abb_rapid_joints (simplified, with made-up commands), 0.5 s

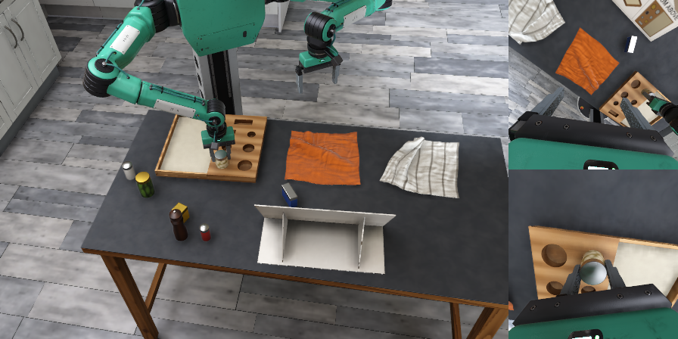R joints 95 36 -120 110 84 -64 84, 515 -163 69, 0 -1 -100, -17 -98 1, 45. L joints 101 36 -86 95 100 -100 60, 601 167 355, 0 0 -100, 0 -100 0, 110. Torso joints 671. Base. Camera 1762 -394 1363, -65 18 -74, 33 94 -6
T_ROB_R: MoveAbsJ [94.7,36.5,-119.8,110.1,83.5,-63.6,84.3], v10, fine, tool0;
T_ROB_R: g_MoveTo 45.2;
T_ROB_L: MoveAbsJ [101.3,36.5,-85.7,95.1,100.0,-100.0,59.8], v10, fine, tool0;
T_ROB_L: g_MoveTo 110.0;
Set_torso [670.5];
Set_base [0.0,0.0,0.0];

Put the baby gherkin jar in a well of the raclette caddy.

T_ROB_R: MoveAbsJ [94.4,36.3,-119.9,110.1,83.3,-63.5,84.4], v10, fine, tool0;
T_ROB_R: g_MoveTo 62.2;
Set_base [0.1,0.0,0.0];
